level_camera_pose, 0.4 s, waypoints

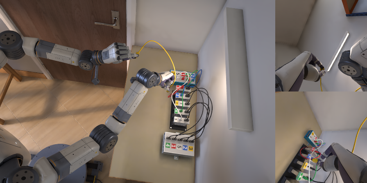R 202 981 454, 53 78 -33, 37 13 92, 0, tips 15 40 125, 16 52 126, 7 44 67, -10 41 60, -22 40 54. L 19 753 496, 97 15 18, -20 92 33, 0, tips 16 -40 124, 16 -59 125, 7 -45 63, -10 -43 56, -22 -41 51. Base. Camera 2000, 4 91 40, 100 -4 0
R550745364553578467537513592000t500500500i500500500m500500500r500500500l500500500 L505688374597515518480592533000t500500500i500500500m500500500r500500500l500500500 B500500500

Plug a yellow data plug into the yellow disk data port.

R564744355563576483522503597000t500509497i502490497m500500499r500501499l500501498 L505688374597515518480592533001t502485494i502515494m500501501r500501500
